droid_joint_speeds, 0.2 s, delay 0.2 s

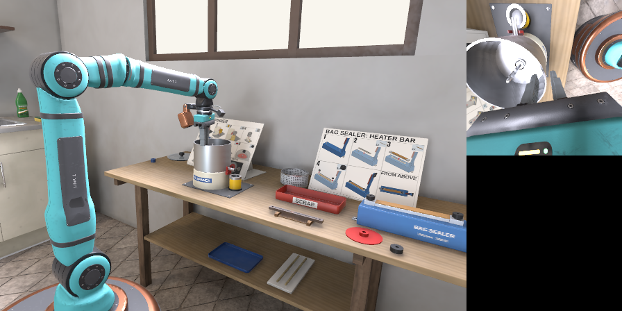R joints -12 -5 104 1 81 -111, 593 121 213, 0 2 -100, -84 -54 -1, 24. Base. Camera -78 -969 470, 59 77 -24, 80 -60 2

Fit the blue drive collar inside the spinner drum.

[-0.24, -0.02, -0.04, 0.27, -0.27, 0.59, 0.78, 0.000, 0.000, 0.00]
